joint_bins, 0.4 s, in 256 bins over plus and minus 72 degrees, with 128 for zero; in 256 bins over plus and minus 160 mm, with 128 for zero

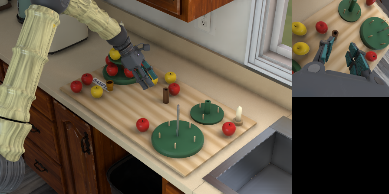R joints 138 -7 5 93 -44 -49 111, 842 -232 1041, 16 -53 -83, -95 -31 1, 46. Torso joints 636. Camera -479 -1105 2112, 67 45 -59, 55 -84 -2

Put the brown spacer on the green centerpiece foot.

119 131 124 118 126 128 127 105 129
